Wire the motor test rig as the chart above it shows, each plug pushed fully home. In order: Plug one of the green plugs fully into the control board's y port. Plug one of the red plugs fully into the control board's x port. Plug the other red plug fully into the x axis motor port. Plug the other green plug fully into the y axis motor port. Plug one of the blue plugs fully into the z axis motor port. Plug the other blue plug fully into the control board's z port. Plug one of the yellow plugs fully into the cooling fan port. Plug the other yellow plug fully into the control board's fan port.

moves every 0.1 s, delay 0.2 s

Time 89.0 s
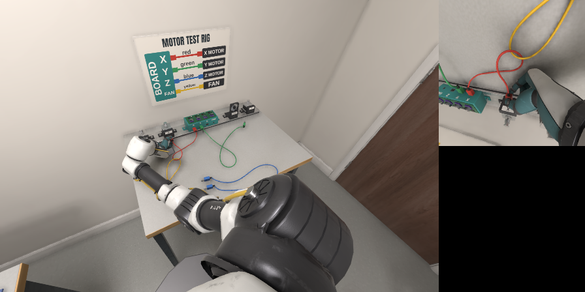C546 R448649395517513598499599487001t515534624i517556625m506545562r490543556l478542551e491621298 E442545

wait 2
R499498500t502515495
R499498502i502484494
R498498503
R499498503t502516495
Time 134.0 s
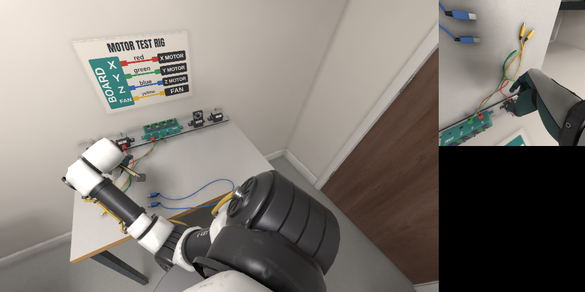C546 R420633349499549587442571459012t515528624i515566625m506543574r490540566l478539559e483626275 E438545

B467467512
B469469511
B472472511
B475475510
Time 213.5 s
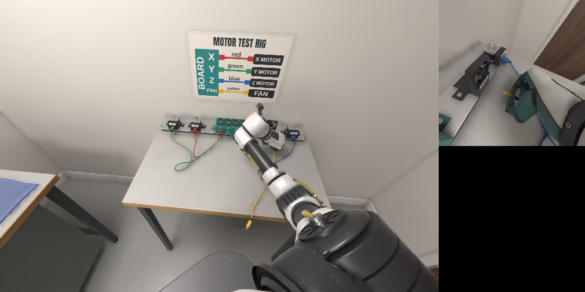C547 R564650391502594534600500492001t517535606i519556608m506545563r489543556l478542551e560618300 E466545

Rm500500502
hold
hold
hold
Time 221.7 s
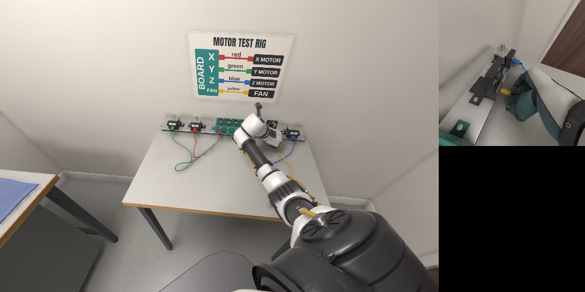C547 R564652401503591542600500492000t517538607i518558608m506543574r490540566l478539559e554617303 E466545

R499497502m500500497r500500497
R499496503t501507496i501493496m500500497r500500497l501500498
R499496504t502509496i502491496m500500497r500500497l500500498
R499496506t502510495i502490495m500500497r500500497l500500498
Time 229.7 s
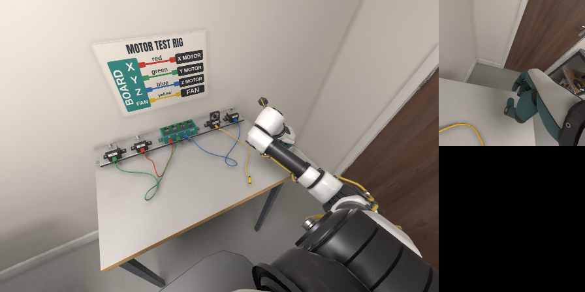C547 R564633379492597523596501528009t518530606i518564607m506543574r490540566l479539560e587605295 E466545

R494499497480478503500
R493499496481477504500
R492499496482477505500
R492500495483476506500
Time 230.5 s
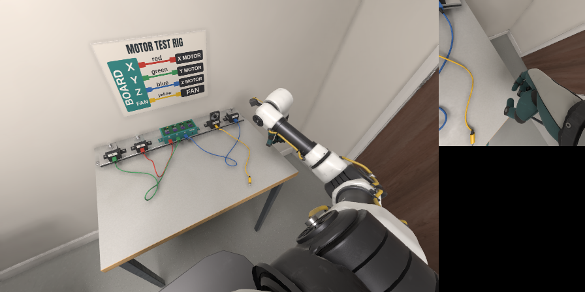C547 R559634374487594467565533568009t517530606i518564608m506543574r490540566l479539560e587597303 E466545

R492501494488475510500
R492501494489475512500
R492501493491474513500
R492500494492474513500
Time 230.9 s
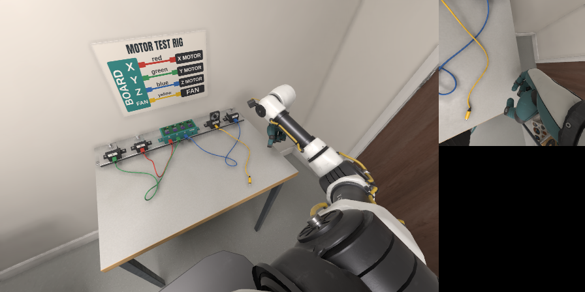C547 R556634371493582444531555577009t517530606i518564608m506543574r490540566l479539560e584597306 E466545

R492499493493475514500
R491500493494475515500
R492500492496475515500
R492499492497475516500
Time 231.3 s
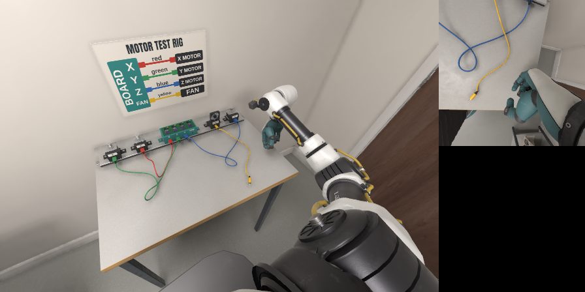C547 R553635369501574433493567574009t517530606i518564608m506543574r490540566l479539560e582596308 E466545

R492499492498476517500
R492499492499476518500
R493499491501477518500
R494499491502478519500
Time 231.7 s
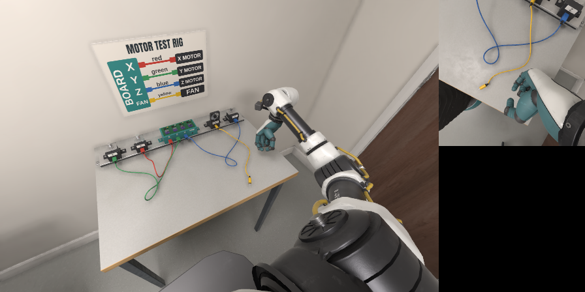C547 R551635366508571430459566563009t517530606i518564608m506543574r490540566l479539560e582595309 E466545

R494499491503478520500
R494499492504479520500
R494499492506479521500
R496500492507480521500
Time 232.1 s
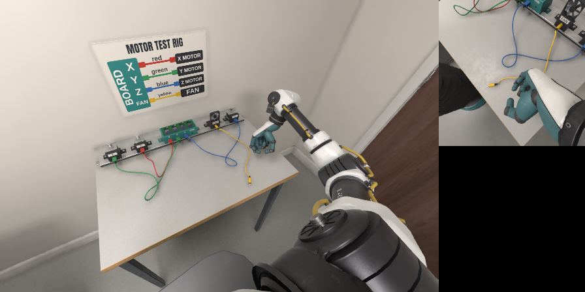C547 R548636363511575435423548542009t517530606i518564608m506543574r490540566l479539560e584593309 E466545

R497500493509481521500
R496500493509483521500
R495503491509485520500
R493509489508487518500
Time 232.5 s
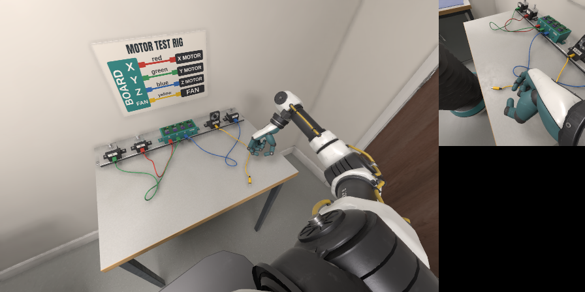C547 R546637361506583444404520521009t517530606i518564608m506543574r490540566l479539560e587591308 E466545

R494519491506492511500
R496525495
R498519498
R499508498
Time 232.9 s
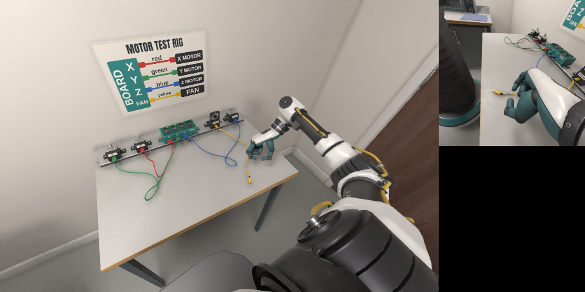C547 R544641358494588453400496504009t517530606i518564608m506543574r490540566l479539560e589591306 E466545

R500500499500500500500
hold
hold
hold
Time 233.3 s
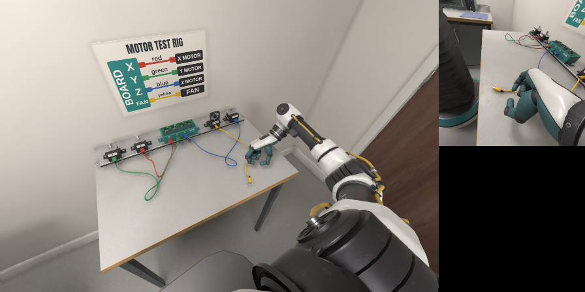C547 R543646358494588453400495504009t517530606i518564608m506543574r490540566l479539560e587594305 E466545

R495502493
R491506486
R487511479500501500500
R485513476
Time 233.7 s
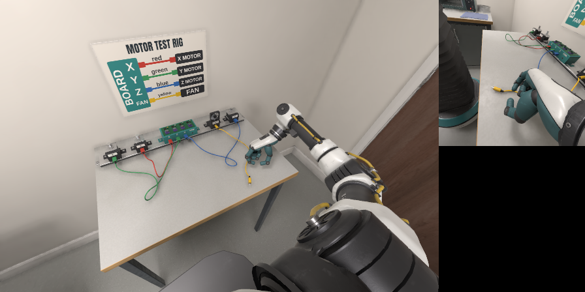C547 R543647357494588453400495504009t517530606i518564608m506543574r490540566l479539560e588594305 E466545

R485515477500501500500
R488516481500501500500
R492516488
R496514494
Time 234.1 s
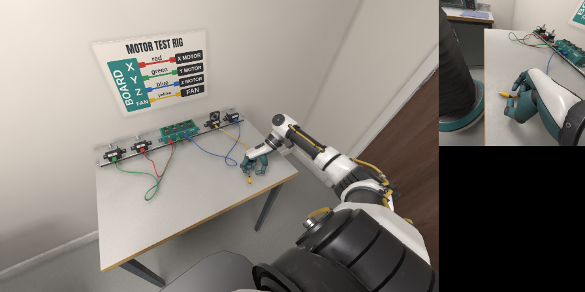C547 R538652349494588453400495505009t517530606i518564608m506543574r490540566l479539560e592595300 E466545

R499511499
R499508500
hold
R499502498
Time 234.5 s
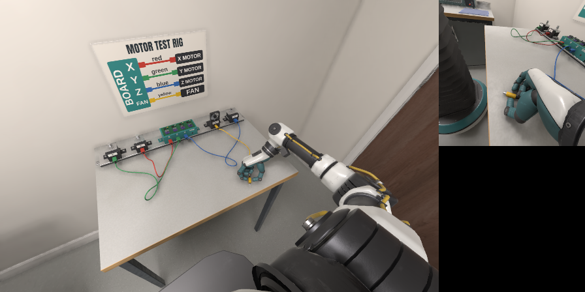C547 R536659346493588453400495505009t517530606i518564608m506543574r490540566l479539560e591599298 E466545

hold
Rt498499501
hold
hold
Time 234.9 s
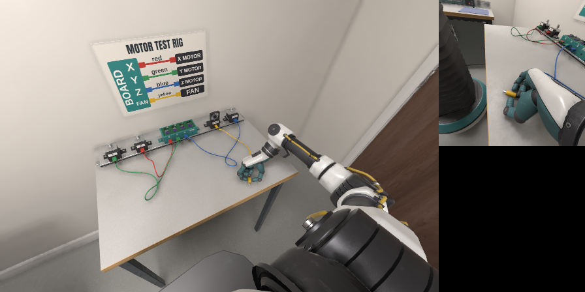C546 R536659346494588454400495505009t519530605i518564608m506543574r490540566l479539560e590600298 E466545

Rt498504501i500495500
Rt499504501
Ri500495500
Rt499503501i501495500
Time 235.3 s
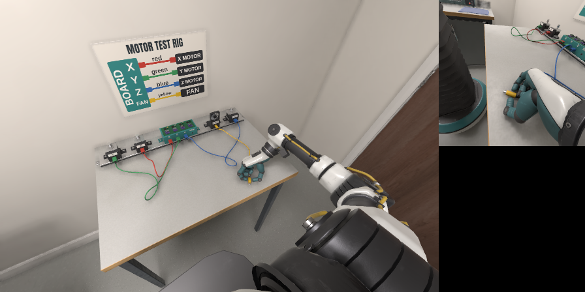C546 R536659346494588454400496505007t519531605i518562608m506543574r490540566l479539560e590600298 E466545

Ri501495500
R499501499t499498501i501495500
Rt499500500i500498499r500500499
Rt499504499i501495497m500500498r500500497l500500498
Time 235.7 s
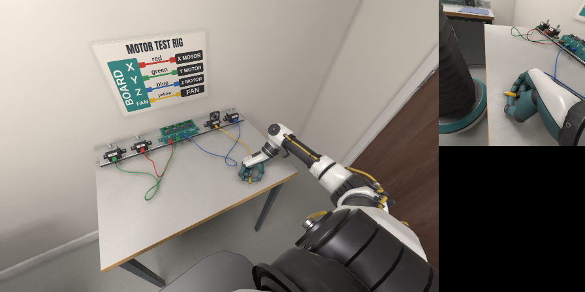C546 R536659346494588454400496505002t519534606i519557608m506543574r490540566l479539560e590600298 E466545

Rt499506498i501494496m500500497l501500497
Ri501494497m500500497r500500497
Rt499505498m500500497r500500497l501501497
Rm500500497r500500497
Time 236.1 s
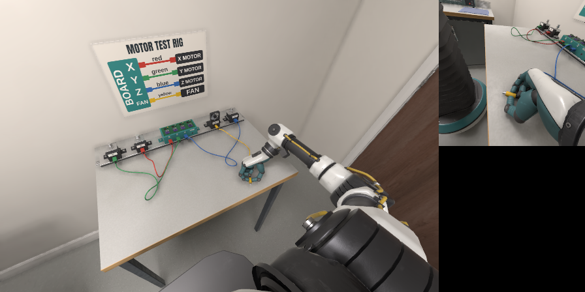C546 R536659346493588453400495505001t519534605i519556607m506544572r490540564l479539557e590600298 E466545

Rt499505498m500500497r500500497l500500498
Rm500500497r500500497l500500498
hold
R499500499t499506498i501493497m500500497r500501497l500501498
R499495499m500500497l500501498
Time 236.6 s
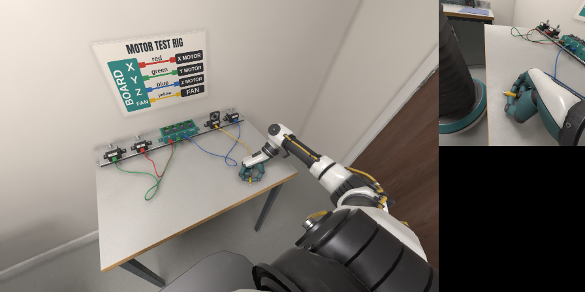C546 R536659346493588453400495505000t519535605i519556608m506544567r490540559l479540554e590600298 E466545

R499489499
R498481500m500501498r499501499l500501499
R495477502499502499500t500504499i501495498l500501499
R490480506497508493500t500503499i501496498m500501500r500502500l500501500
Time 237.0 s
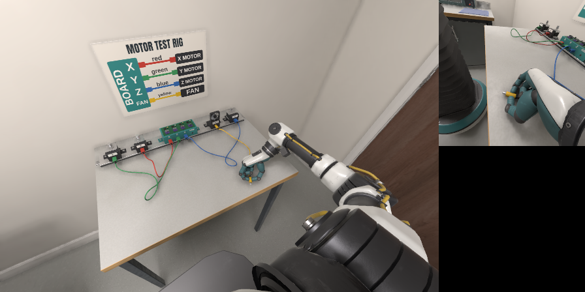C547 R536657346493588453400495505000t518534606i519556608m506544564r490541557l478541552e591598298 E466545

R484485511493515487500m500500501r500501501l500500501
R480490514491521483500t500504498m500500502
R478493516491523483500r500500501l501499501
R477494517493525483500
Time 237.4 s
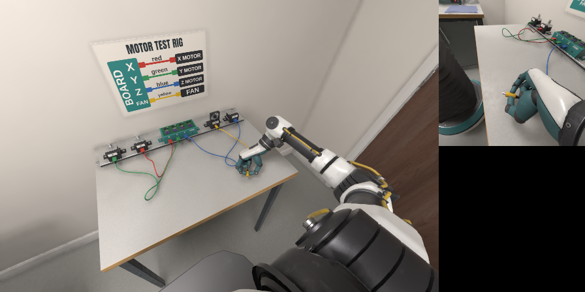C547 R532650349497586449402507519001t518534607i519556608m506545564r490542557l478542552e591596300 E466545

R478494516494525484500i500495498r500500501
R479494515494526486500
R479494515495527487500i500496498
R480494515496528488500
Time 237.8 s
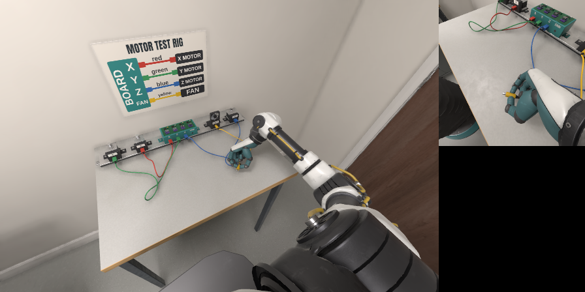C547 R523648355497581442418531547001t518534606i519556609m506545565r490542558l479541553e582604301 E466545

R480494515497528489500i501495497
R481494514497528490500
R481493513498529491500
R481493513499530492500i501496498
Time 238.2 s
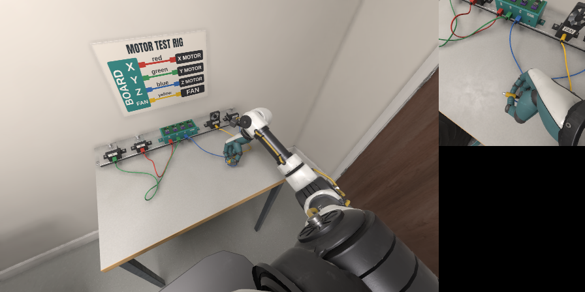C547 R516647361489579440443544569001t518534606i519556609m506545565r490542559l479541553e572610302 E466545

R481494513500530493500i501495498
R482494512500529494500i501496498
R482494512501529496500i501495497
R482493511502530497500
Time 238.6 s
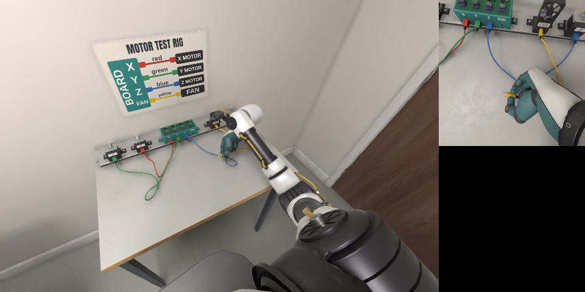C547 R507645367472580447484550585001t518534606i519556609m506545565r490542559l479541553e561616302 E466545

R482494511503530498500
R482494510503530498500i500496498
R482494510504530499500m500500501
R482494510504530501500i501495498
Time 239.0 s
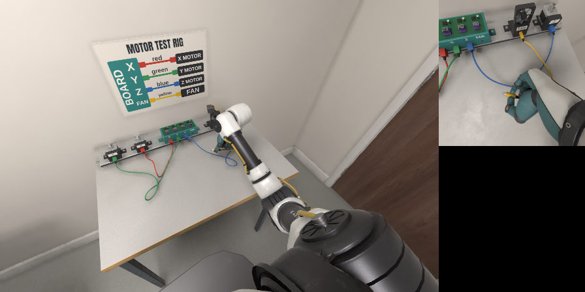C547 R499643373457583464521548585001t518534606i519556608m506545565r490542559l479541553e549620300 E466545

R482494510505530502500
R483494509506530502500
R482495509507530503500t500505498
R482496509508529504500t500504498
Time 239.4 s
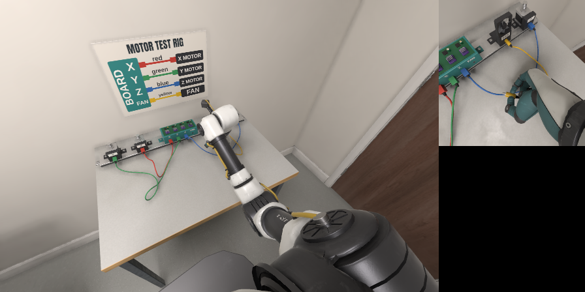C547 R492641378446583489553544572001t518534606i519556609m506545566r490542559l479541553e536623297 E466545

R483498509508528505500
R484503511506523504500
R485507514505516503500
R486513517503508502500
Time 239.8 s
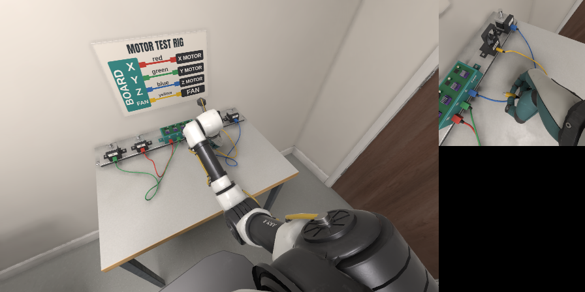C547 R485641383442579519575542551001t518534607i519556609m506545566r490542559l479541553e523624292 E466545

R488517518
R491516516500501500500t500505498
R493512512m500500499r500500499
R496506506t500506497i501494496m500500498
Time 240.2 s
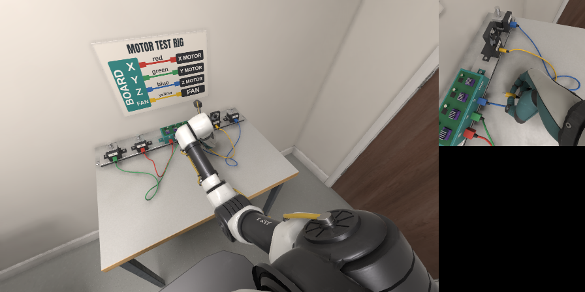C547 R480647391443577527579543544001t518534607i519556609m506545566r490542559l479541553e517621293 E466545

Rt500504498i500495497
Rm500499500
Rm500500501
hold
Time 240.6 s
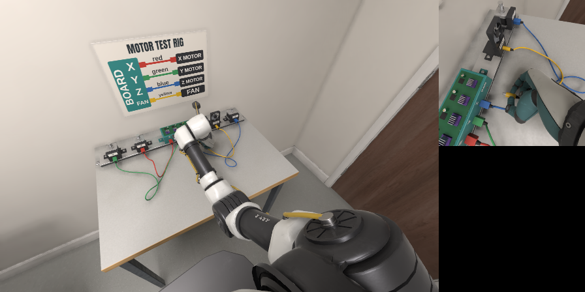C547 R479649393443578528579543544001t517534607i519555608m506545564r490542558l479541553e515620295 E466545

hold
R496500506498502498500
R492501513494504497500
R489501517492505496500t501505498r500500501
R489502516492505496500r499500500
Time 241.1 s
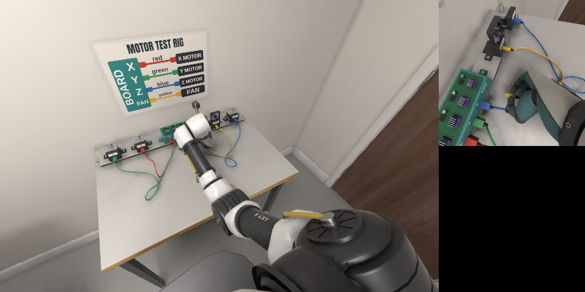C547 R478650395445579527581542542001t517534607i519556608m506544565r490542558l479541553e514619296 E466545

R492501512495503497500t501506497i501494497m500500499r500500499l500501499
R495499507t501507497i501493496m500500498r500501498
R498499502t501506497i501494497
Rt501507497i501493496l500500499
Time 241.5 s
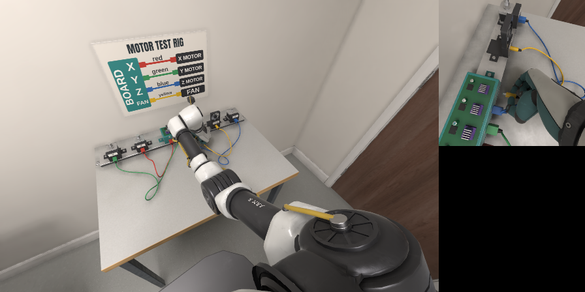C547 R475651400450583522584542534001t517534607i519556608m506544565r490542558l478541552e507608305 E466545

Rm500501499
Rr500500499
Rt501504498i501495498
Ri501496498m500499501r500500501l501500501
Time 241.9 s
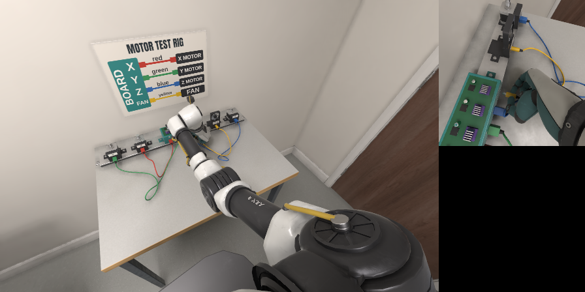C547 R474651401450583522584542534001t517534607i519555608m506545563r490543557l478542551e506607306 E466545

Rm500499502
Rr500499502l501499502
Rm500500502
R499499500i501495497
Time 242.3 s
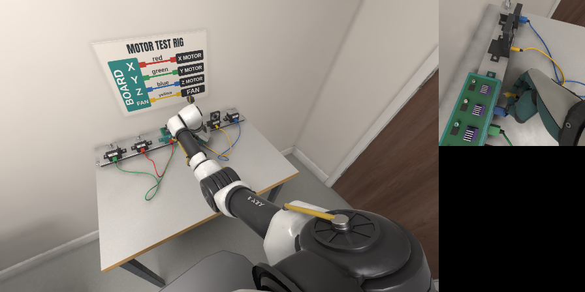C547 R474651401450583522584542534001t518534607i519556609m506544564r490542558l479541552e506607306 E466545

R499499501
R498499503r500501499l500501500
R498499503t500505498m500500499
R498498503
R498498502
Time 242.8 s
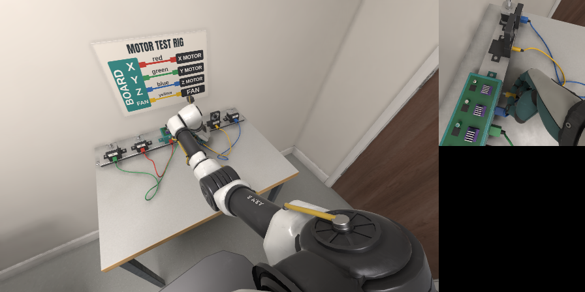C547 R474652402450583522584542534001t518534607i519556608m506544566r490542558l479541553e506606307 E466545

R498498502
R498498503
R498498503i500494497l500500499
Rt502506497i501493497m500500499r499500499
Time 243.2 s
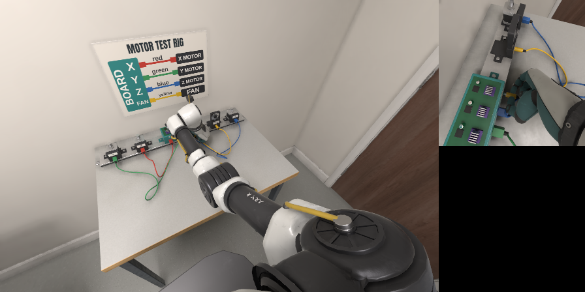C547 R473652403450584522584542534001t517534607i519556608m506544565r490543558l478541553e505604308 E466545

Rt502507497i501493496
Rt503508496i502492495r500500499l500500499
Rt503509496i502491495m500501499
Rt503511495i502489494
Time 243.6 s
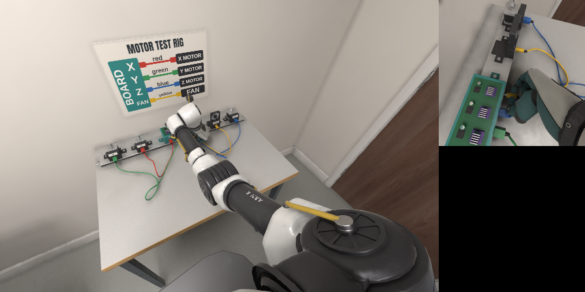C546 R473652404450584522584542534001t516534607i518556609m506544564r490543557l478541552e505603309 E466545

R498497501t503513494i502488493
R497497501t503513493
R497497502
R497497502
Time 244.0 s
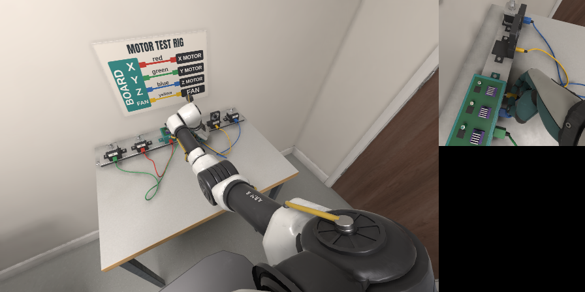C546 R473652404450584522584542534001t516534607i519555608m506545563r490543556l478541551e505603309 E466545

R497496502
R497496503
hold
R498497502
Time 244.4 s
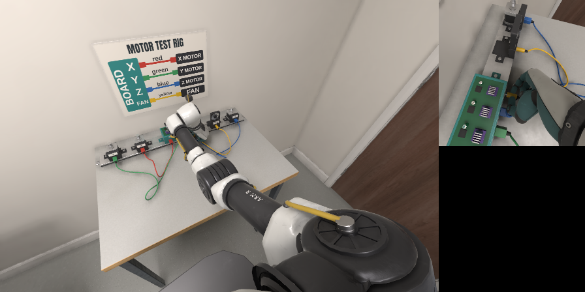C546 R472652404450584522585542533001t515535606i519556608m506545563r490543556l478541551e504602309 E466545

R500497500
R501498498t504512494
R501498497t503508496i502492495m500500502r500500501l501500501
Rt502500500i500502498m500497505r500497503l501499503
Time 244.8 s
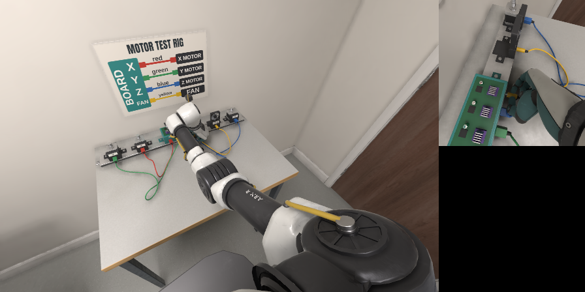C546 R472652405450584522585542533001t515535606i519556609m506545563r490543556l478541551e504602310 E466545

R501498498t502495500i499508499m500497509r500499505l501498507
Rt501494501i498509499m500499508r500499505
Rm500501506r500500503
Rt501496500i500503500m500500502r500500502l500500502
